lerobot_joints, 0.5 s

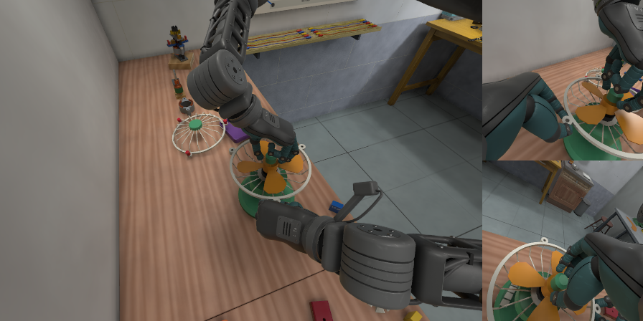R joints 62 19 -86 83 101 -86 -97, 393 0 176, 0 -1 -100, -93 37 -1, 32, tips 15 23 124, 24 70 126, 6 70 126, -10 42 60. L joints 1 32 -21 104 71 -56 -1, 426 105 146, -30 -57 -76, -88 47 0, 3, tips 15 -34 125, 16 -60 126, 7 -45 63, -10 -43 56. Torso joints 485. Base. Camera 568 296 560, -21 -61 -76, -94 34 -1
{"right_j1.pos": 62.5, "right_j2.pos": 18.8, "right_j3.pos": -85.9, "right_j4.pos": 82.6, "right_j5.pos": 101.4, "right_j6.pos": -86.0, "right_j7.pos": -97.5, "right_grip.pos": 34, "right_thumb_x.pos": 15.3, "right_thumb_y.pos": 23.0, "right_thumb_z.pos": 124.1, "right_index_x.pos": 23.7, "right_index_y.pos": 70.4, "right_index_z.pos": 125.6, "right_middle_x.pos": 5.8, "right_middle_y.pos": 70.3, "right_middle_z.pos": 125.5, "right_ring_x.pos": -10.0, "right_ring_y.pos": 41.7, "right_ring_z.pos": 59.7, "left_j1.pos": 1.2, "left_j2.pos": 32.2, "left_j3.pos": -21.2, "left_j4.pos": 104.1, "left_j5.pos": 71.3, "left_j6.pos": -56.5, "left_j7.pos": -1.3, "left_grip.pos": 3, "left_thumb_x.pos": 15.3, "left_thumb_y.pos": -34.3, "left_thumb_z.pos": 124.5, "left_index_x.pos": 15.7, "left_index_y.pos": -59.7, "left_index_z.pos": 125.7, "left_middle_x.pos": 6.9, "left_middle_y.pos": -45.4, "left_middle_z.pos": 62.5, "left_ring_x.pos": -10.1, "left_ring_y.pos": -43.1, "left_ring_z.pos": 56.1, "t1.pos": 485.1, "forward.pos": 0.0, "left.pos": 0.0, "turn_left.pos": 0.0}

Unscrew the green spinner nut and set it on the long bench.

{"right_j1.pos": 54.2, "right_j2.pos": 36.9, "right_j3.pos": -82.2, "right_j4.pos": 106.7, "right_j5.pos": 77.6, "right_j6.pos": -52.0, "right_j7.pos": -32.2, "right_grip.pos": 34, "right_thumb_x.pos": 15.5, "right_thumb_y.pos": 22.5, "right_thumb_z.pos": 124.2, "right_index_x.pos": 23.9, "right_index_y.pos": 71.0, "right_index_z.pos": 125.6, "right_middle_x.pos": 5.8, "right_middle_y.pos": 70.1, "right_middle_z.pos": 125.6, "right_ring_x.pos": -10.0, "right_ring_y.pos": 40.7, "right_ring_z.pos": 65.1, "left_j1.pos": 1.1, "left_j2.pos": 32.2, "left_j3.pos": -21.2, "left_j4.pos": 104.1, "left_j5.pos": 71.3, "left_j6.pos": -56.5, "left_j7.pos": -1.2, "left_grip.pos": 0, "left_thumb_x.pos": 18.4, "left_thumb_y.pos": -52.1, "left_thumb_z.pos": 118.6, "left_index_x.pos": 18.4, "left_index_y.pos": -42.0, "left_index_z.pos": 118.8, "left_middle_x.pos": 6.9, "left_middle_y.pos": -45.4, "left_middle_z.pos": 62.4, "left_ring_x.pos": -10.1, "left_ring_y.pos": -43.2, "left_ring_z.pos": 56.1, "t1.pos": 484.9, "forward.pos": -0.1, "left.pos": 0.0, "turn_left.pos": 0.0}
